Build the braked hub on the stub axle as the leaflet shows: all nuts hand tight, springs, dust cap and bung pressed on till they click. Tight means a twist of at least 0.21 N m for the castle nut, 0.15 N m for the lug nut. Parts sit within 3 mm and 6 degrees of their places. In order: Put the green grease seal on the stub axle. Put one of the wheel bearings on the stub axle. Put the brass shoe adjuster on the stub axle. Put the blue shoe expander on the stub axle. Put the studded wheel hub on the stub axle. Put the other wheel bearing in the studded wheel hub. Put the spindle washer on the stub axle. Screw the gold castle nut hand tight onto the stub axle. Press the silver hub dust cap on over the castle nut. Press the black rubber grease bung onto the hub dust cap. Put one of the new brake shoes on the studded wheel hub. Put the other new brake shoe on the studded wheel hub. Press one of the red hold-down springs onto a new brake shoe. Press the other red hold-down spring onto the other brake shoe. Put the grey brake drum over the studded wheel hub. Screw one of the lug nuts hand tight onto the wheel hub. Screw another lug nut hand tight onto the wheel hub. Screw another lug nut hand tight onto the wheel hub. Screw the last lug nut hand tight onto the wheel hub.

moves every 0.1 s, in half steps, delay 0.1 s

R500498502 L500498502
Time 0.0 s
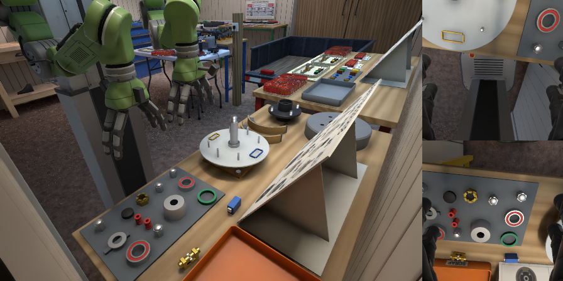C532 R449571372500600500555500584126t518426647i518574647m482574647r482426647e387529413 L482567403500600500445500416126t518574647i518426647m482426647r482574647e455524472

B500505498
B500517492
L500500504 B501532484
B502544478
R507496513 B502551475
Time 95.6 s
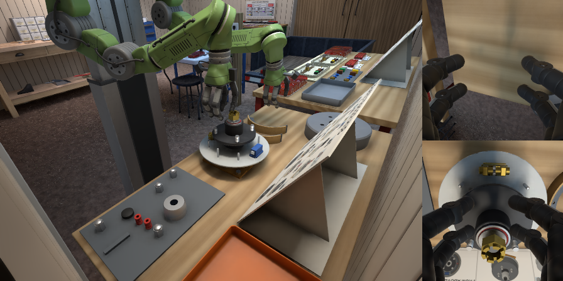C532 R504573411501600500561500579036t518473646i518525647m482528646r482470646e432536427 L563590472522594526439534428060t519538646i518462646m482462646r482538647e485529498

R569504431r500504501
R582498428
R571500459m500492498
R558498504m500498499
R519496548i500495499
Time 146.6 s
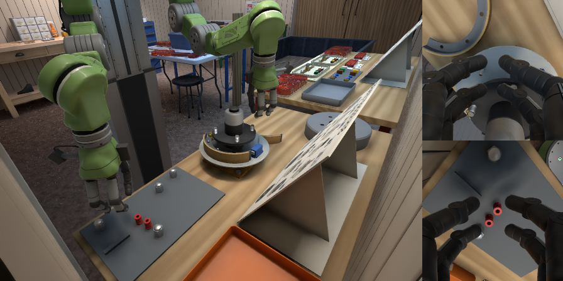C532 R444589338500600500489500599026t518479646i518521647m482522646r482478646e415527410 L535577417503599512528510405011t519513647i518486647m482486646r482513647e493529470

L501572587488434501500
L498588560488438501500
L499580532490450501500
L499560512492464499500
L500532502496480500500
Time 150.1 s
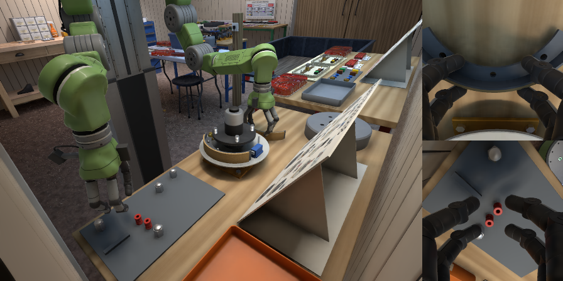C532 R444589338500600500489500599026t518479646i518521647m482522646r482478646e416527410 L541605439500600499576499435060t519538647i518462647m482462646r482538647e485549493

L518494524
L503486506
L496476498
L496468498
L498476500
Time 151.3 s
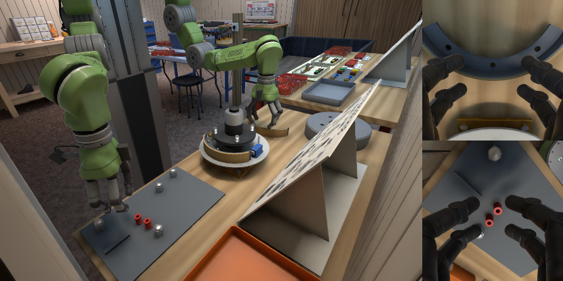C532 R444589338500600500489500599026t518479646i518521647m482522646r482478646e416527410 L544600443500600499576500435060t519538647i518462647m482462646r482538647e486548494

hold
hold
L498498500510536501500t500494500i500506500m500506500r500494500
L496496496518570500500t500489500i500511500m500511500r500489500
L495494493522586500500t500488500i500512500m500512500r500488500
L494496495522586502500t500488500i500512500m500512500r500487500
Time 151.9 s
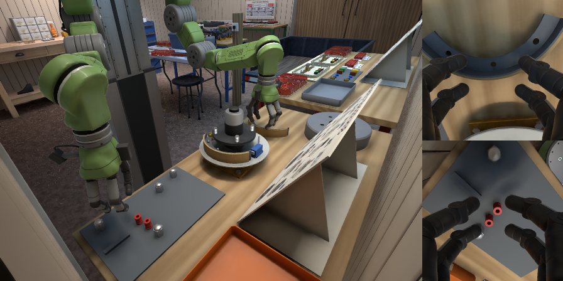C532 R444589338500600500489500599026t518479646i518521647m482522646r482478646e416527410 L543600442501600506558504419050t519532647i518467647m482466646r482533647e487546492

L494496495522586502500t500489500i500512500m500512500r500488500
L494496495522586500500t500494500i500505500m500505500r500494500
L492498497520586500500t500496500i500506500m500505500r500495500
L492498497522586502500t500497499i500505499m500504499r500495499
L492500497522586502500t500490497i500514495m500514496r500485495
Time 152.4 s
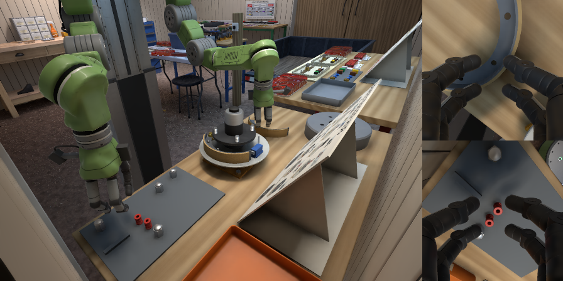C532 R444589338499600500489500599026t518479646i518521647m482522646r482478646e416527410 L542599441510597522486523404022t519518647i518480647m482480647r482519647e487543487

L494500497520580500500t500498499i500502499m500501499r500497499
L496500498512552499500t500502501i500497501m500498501r500503501
hold
L500498502
hold
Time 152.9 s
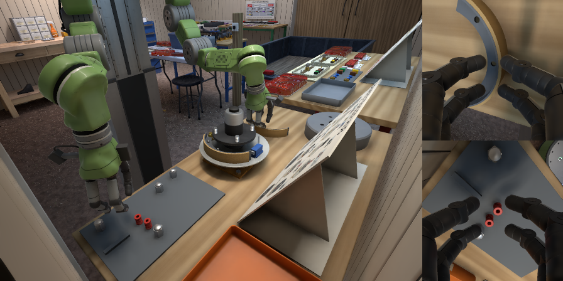C532 R444589338500600500489500599026t518479646i518521647m482522646r482478646e416527410 L542599440523594526439535429016t519516646i518484646m482484646r482515646e484542487

hold
hold
L500512504500500502500
L499524506
L500530504
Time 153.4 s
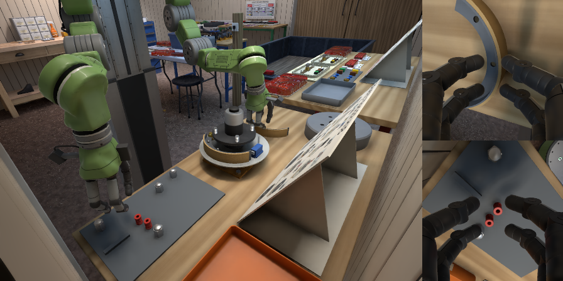C532 R444589338500600500489500599026t518479646i518521647m482522646r482478646e416527410 L541601440522594526439534429017t519516647i518483646m482483646r482516647e484542487

L500526502
L498520502
L498514502
L500506502
L500502502
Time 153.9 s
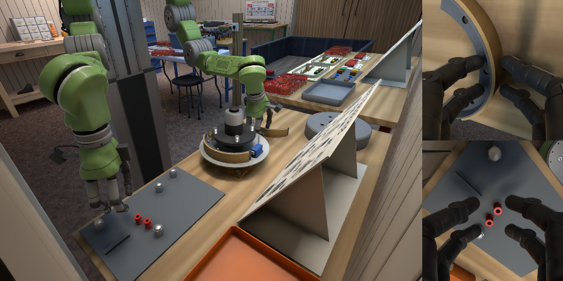C532 R444589338500600500489500599026t518479646i518521647m482522646r482478646e416527410 L541606440522594526439534429017t519516647i518483646m482483646r482516647e484544487

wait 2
Lt500497500i500502500m500502500r500497500
Lt500495500i500504500m500504500r500495500
Lt500495500i500505500m500504500r500495500
Lt500495500i500505500m500504500r500495500
Lt500495500i500505500m500504500r500495500
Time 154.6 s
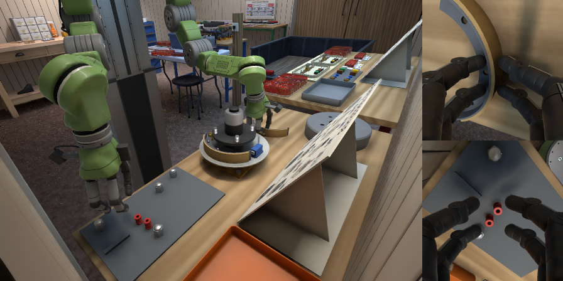C532 R444589338500600500489500599026t518479646i518521647m482522646r482478646e416527410 L542606440522594526439534428010t519512647i518486646m482486646r482513647e484544487

Lt500499500i500505500m500504500r500495500
Li500501500m500504500r500494500
Lt500497499i500503499m500502499r500497499
Lt500492497i500509496m500508496r500491495
Lt500489495i500515493m500513493r500486492
L500498502500496500500t500489495i500516492m500515493r500485492
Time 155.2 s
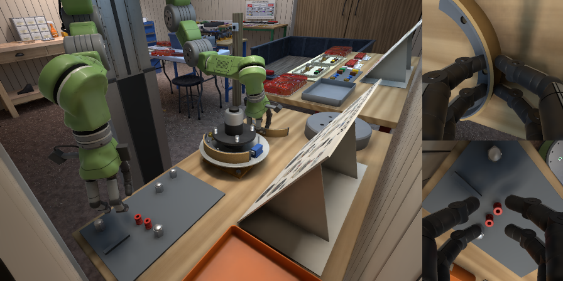C532 R444589338500600500489500599026t518479646i518521647m482522646r482478646e416527410 L541606440522594526439534428004t519509647i518489647m482489647r482509648e484544487

L500488502500478500500
L500476502500456500500i500515493r500486494
L502468500500440500500
L502464498500432500500
L502462500500428500500
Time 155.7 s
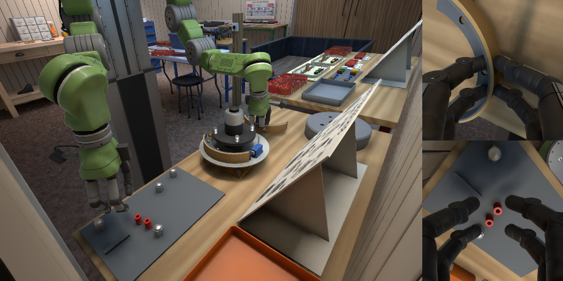C532 R444589338500600500489500599026t518479646i518521647m482522646r482478646e416527410 L541603441514594531460534415001t519507646i518490646m482490646r482508646e487542484

L502462500500428500500
L502464502502428500500
L502464502502428500500
L502464502500428500500
L504464502500428500500
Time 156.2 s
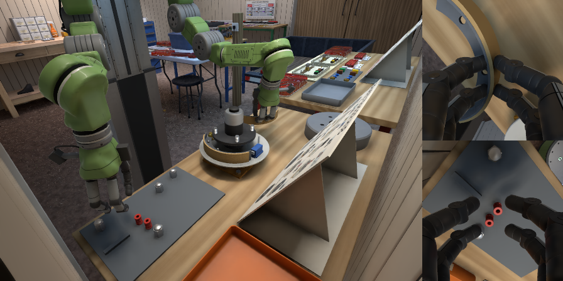C532 R444589338500600500489500599026t518479646i518521647m482522646r482478646e415527410 L541594440493594533519534408001t519507646i518490646m482490646r482508646e496535478

L504464504502430500500
L502462504502430500500
L500464504500428500500
L500464504500428502500
L502464504500428502500
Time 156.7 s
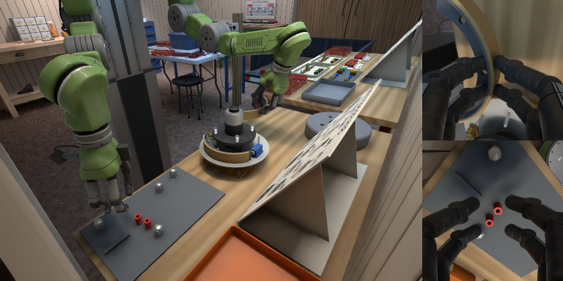C532 R444589338500600500489500599026t518479646i518521647m482522646r482478646e415527410 L542585440475594522571534438001t519507646i518490646m482490646r482508646e501528479

L500464504500430500500
L500464504500430500500
L498464504500428502500
L498464502500428502500
L496466502502428500500
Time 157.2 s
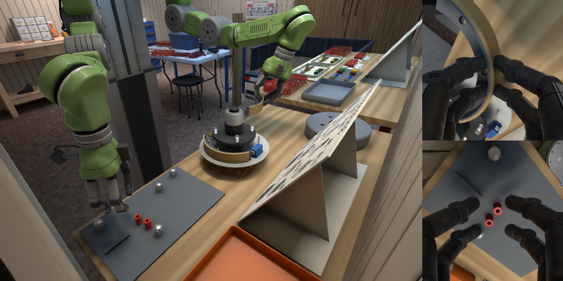C532 R444589338500600500489500599026t518479646i518521647m482522646r482478646e415527410 L541576440466594502594534493001t519507646i518490646m482490646r482508646e501524485

L494466499502428500500
L492466497500428502500
L491468493500428502500r500487494
L487472489500432502500
L478482480500446502500
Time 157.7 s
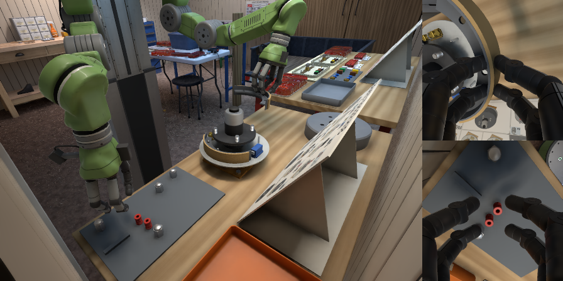C532 R444589338500600500489500599026t518479646i518521647m482522646r482478646e415527410 L540568439472594481579534551001t519507646i518490646m482490646r482508646e496529492

L471498469500464500500
L464532458500482500500
L461562450
L465578454
L471576465
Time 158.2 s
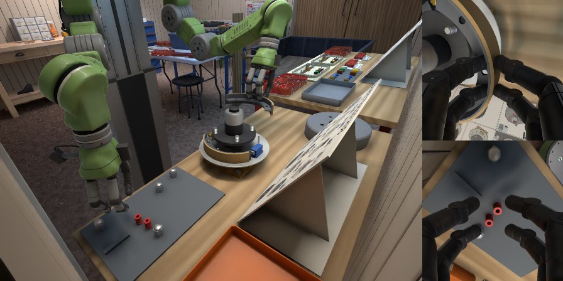C532 R444589338500600500489500599026t518479646i518521647m482522646r482478646e416527410 L533572429478594474561534572001t519507646i518490646m482490646r482508646e491541491

L480560478
L487540489
L494518495
hold
hold
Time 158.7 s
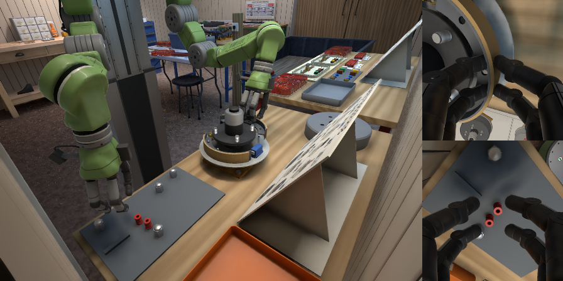C532 R444589338500600500489500599026t518479646i518521647m482522646r482478646e415527410 L529586423478594474561534572001t519507646i518490646m482490646r482508646e489547491

hold
L496502500
L494506497
L496506500500502502500
L498506502
L500508502500500500500
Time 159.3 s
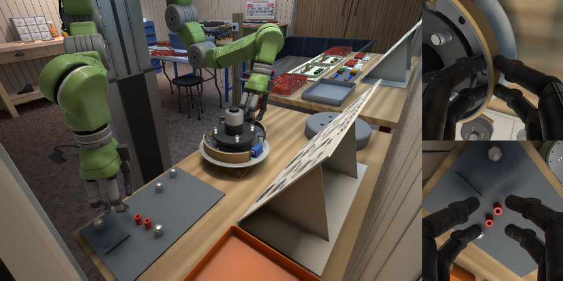C532 R444589338500600500489500599026t518479646i518521647m482522646r482478646e415527410 L528587422477594474561534571001t519507646i518490646m482490646r482508646e488547490

L500512502
L500512502
L500514502t499489495m500513494r500488495
L498512502
L498512504
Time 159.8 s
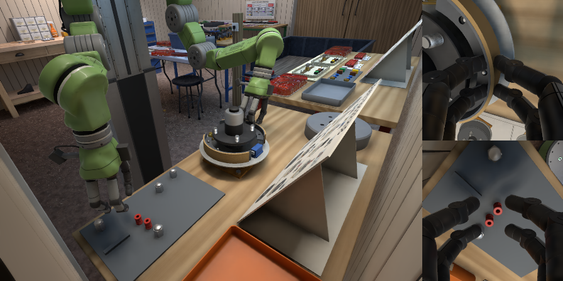C532 R444589338500600500489500599026t518479646i518521647m482522646r482478646e416527410 L528590422477594475561534571001t519507646i518490646m482490646r482508646e488548491

L500508504
L500504502
L500500502
hold
hold
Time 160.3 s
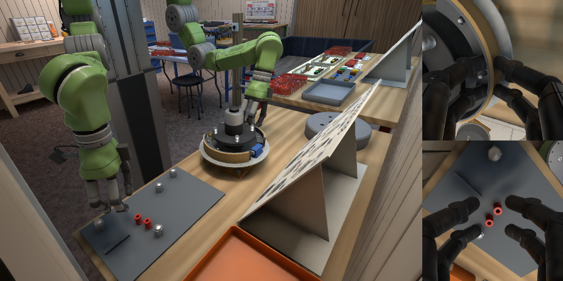C532 R444589338500600500489500599026t518479646i518521647m482522646r482478646e416527410 L528593422478594475561534571001t518507646i518490646m482490646r482508646e488548491

R505522507 L500502502t500495498i500508497m500507498r500494498
R509542513500502498500 Lt500500499i500501500m500501500r500499500
R509548515 Lt500501500i500499500m500499500r500501500
R507540511 Lt500502500i500499500m500499500r500502500
R503524506 L501492506t500502500i500499499m500499499r500503500
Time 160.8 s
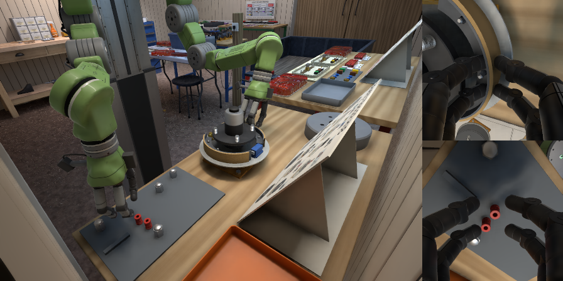C532 R445596339500600501490500600026t518479646i518521647m482522646r482478646e416530410 L528593422478594474562534571004t519508646i518488647m482488647r482508647e488548491

L507480509500504500500t500503500i500498499m500498499r500503500
L525468515500518496500i500498499m500498499
L550464521501536490500
L580474528499556486500t500501500r500502500
L601490531502568484500t500502500i500501500m500501500r500502500
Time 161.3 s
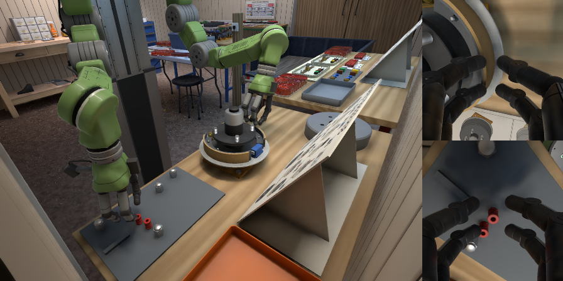C532 R446599340500600500490500600026t518479646i518521647m482522646r482478646e416531411 L533588425477595478571532563010t519512646i518485646m482486646r482512647e491545489

L612502530502572482500m500501501
L612506530502572482500i500501501
L612508530500572480500
L611508532500572480500
L613510532500572478500
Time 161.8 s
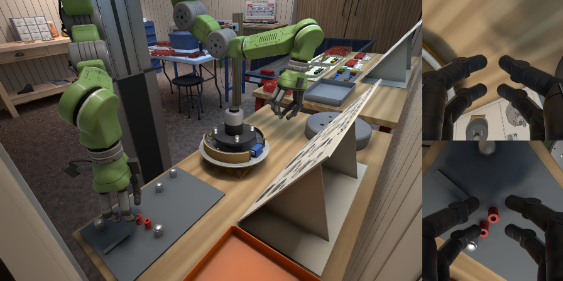C532 R446599340500600500490500600026t518479646i518521647m482522646r482478646e415531411 L561588433481598491598520509012t519514646i518486647m482486647r482513647e509534482

L612510530500572478500
L610508529500570480500
L604508527500566480500
L582506523500552484500
L557504516499538488500
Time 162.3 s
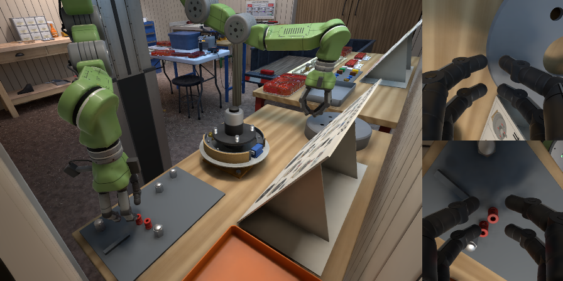C532 R446599340500600500490500600026t518479646i518521647m482522646r482478646e415531411 L590591441494600500586505449011t519514646i518486647m482486647r482513647e526522478

L529500507499520492500
hold
hold
hold
L498498502500500498500
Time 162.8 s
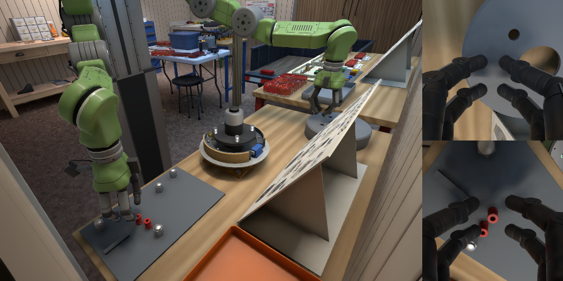C532 R446599340500600500490500600026t518479646i518521647m482522646r482478646e415531411 L598592443499600500576501435011t519514646i518486647m482486647r482513647e530518478

R500500502 Lt500503500i500497500m500497500r500503500
R500512502 Lt500509500i500491500m500491500r500509500
R500524502 Lt500514501i500486500m500486500r500514500
R500530502 Lt500516500i500483500m500483500r500517500
R500526500498502500500 Lt500517500i500482500m500482500r500518500
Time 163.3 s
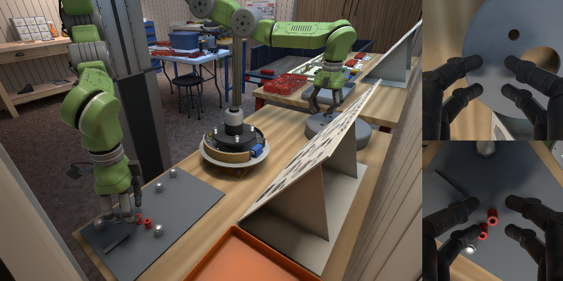C532 R446602340500600500490500600026t518479646i518521647m482522646r482478646e416532411 L598592443500600501576500435027t519522647i518479647m482479647r482521647e530518478

R498520500 Lt500517500i500481500m500482500r500519500
R498514502 Lt500518500i500481500m500481500r500519500
Lt500518500i500481500m500481500r500519500
Lt500518500i500481500m500481500r500518500
Lt500513499i500486499m500486499r500514499
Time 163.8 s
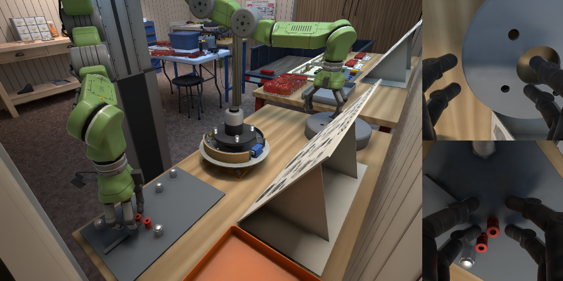C532 R446607340500600500491500600026t518479646i518521647m482522646r482478646e416534411 L598592443500600501576500435083t519550647i518451647m482451647r482549647e530518478

hold
Lt500503500
Lm500498500
Lr500501500
Rm500497501r500503501
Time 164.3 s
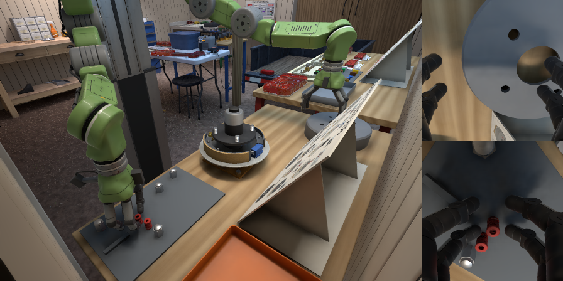C532 R446607340500600500491500600026t518479646i518521647m482522646r482478646e416534411 L598592443500600501576500435110t519563647i518438647m482437646r482562646e530518478

Rm500492497r500508497
Rm500492497r500508497
Rm500492497r500508497
Rm500492497r500508497
hold
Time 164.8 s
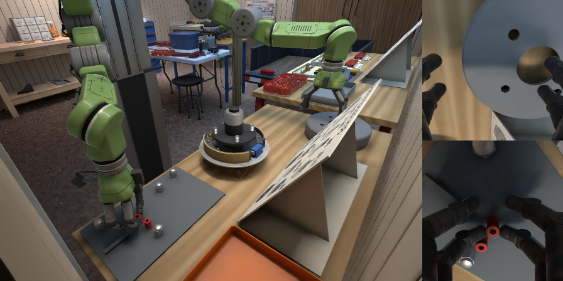C532 R446607340500600500491500600026t518479646i518521647m482514644r482486644e416534411 L598592443500600501576500435110t519563647i518437646m482437646r482563646e530518478

Rm500493497r500507497
hold
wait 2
R504488504
R511474511
R528456525
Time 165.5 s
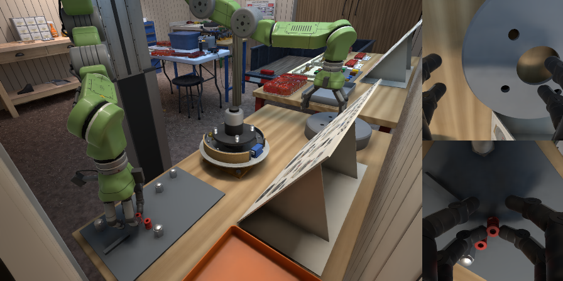C532 R447605340500600499491501600026t518479646i518521647m482513643r482487644e416533411 L598592443500600501576500435110t519563647i518437646m482437646r482563646e530518478

R544442543500496500500
R561430554502484500500
R568428561502472500500
R574430564502462500500
R576436566502458500500
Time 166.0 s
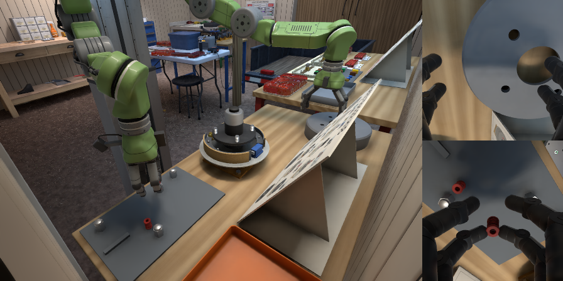C532 R460589353500600499478501598026t518479646i518521647m482513643r482487644e417529417 L598592443500600501576500435110t519563647i518437646m482437646r482563646e530518478

R579454570502456500500
R585476575502456500500
R589496577502456500500
R589504577502456500500
R581510573502460498500
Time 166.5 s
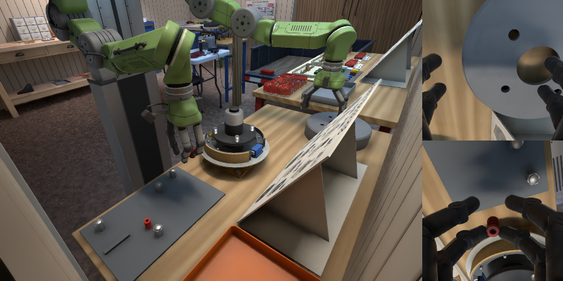C532 R482582372499600499443500582026t518479646i518521647m482513643r482487644e421526420 L598592443500600501576500435110t519563647i518437646m482437646r482563646e530518478

R572510566502464498500
R555506550500472498500
R537504534500480498500
R518500516
R503500506
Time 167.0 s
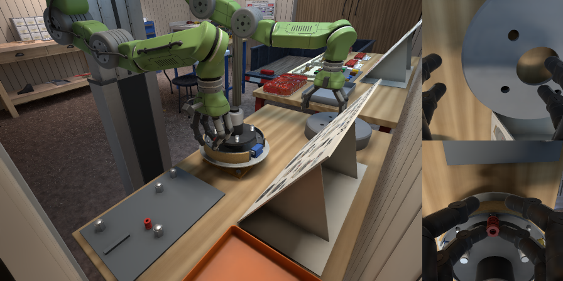C532 R496584385499600500424500565026t518479646i518521647m482513643r482487644e428526421 L598592443500600501576500435110t519563647i518437646m482437646r482563646e530518478

hold
hold
hold
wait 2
R496498500
hold
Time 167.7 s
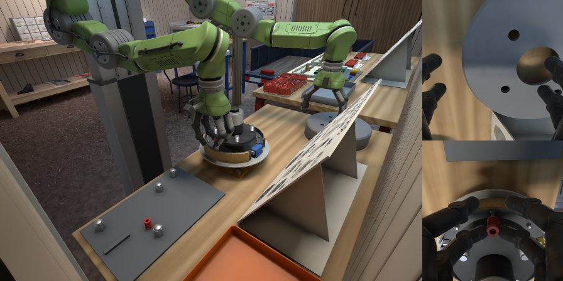C532 R497584385500600500424500565026t518479646i518521647m482513643r482487644e428526421 L598592443500600501576500435110t519563647i518437646m482437646r482563646e530518478

hold
hold
R498506502
R500512502498500498500
R500514502
R498512502
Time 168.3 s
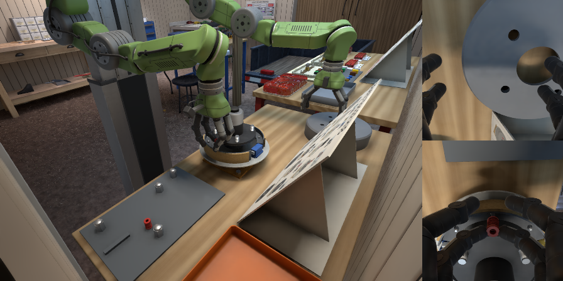C532 R497586385501600499424501565026t518479646i518521647m482513643r482487644e428527422 L598592443500600501576500435110t519563647i518437646m482437646r482563646e530518478

R496514502
R498514500
R498510500
R498508500
hold
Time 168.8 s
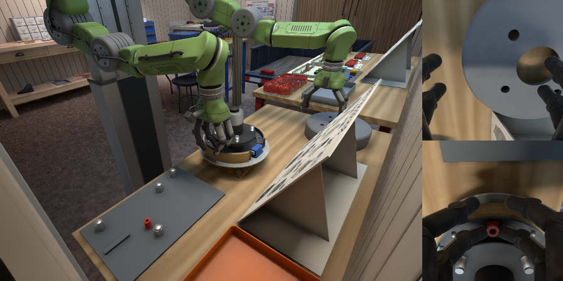C532 R497589385501600499424501565026t518479646i518521647m482513643r482487644e428528422 L598592443500600501576500435110t519563647i518437646m482437646r482563646e530518478

hold
hold
R498486502
R498474502498500502500
R498468502491500505500
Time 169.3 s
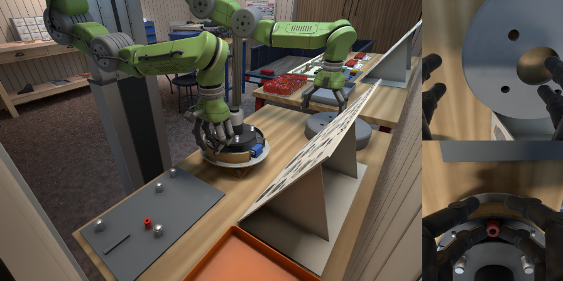C532 R497588385501600499424501565026t518479646i518521647m482513643r482487644e428528422 L598592443500600501576500435110t519563647i518437646m482437646r482563646e530518478

R498474502487500509500
R500484502489500507500
hold
R498498502
hold
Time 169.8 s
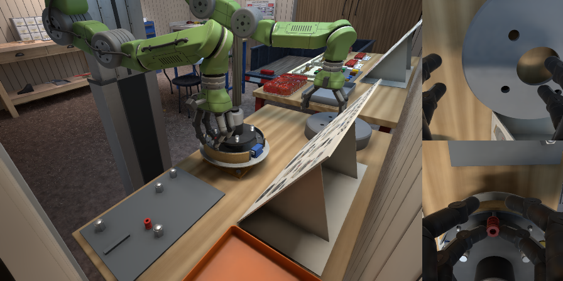C532 R497583385496600492424503565026t518479646i518521647m482513643r482487644e429526423 L598592443500600501576500435110t519563647i518437646m482437646r482563646e530518478

hold
R496504500497500506500
R496510500495500510500
R498514502495500508500
R498514500
R498514500
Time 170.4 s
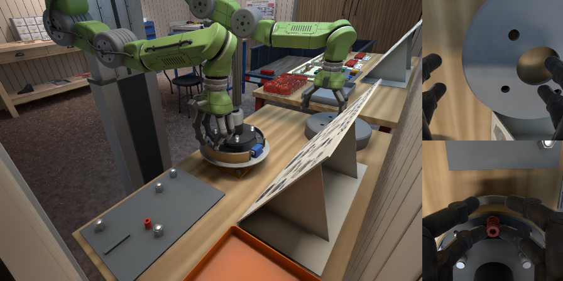C532 R496585385492599489424501565026t518479646i518521647m482513643r482487644e430526423 L598592443500600501576500435110t519563647i518437646m482437646r482563646e530518478

R496512500
R496512500
R496512500 L496498500
hold
hold
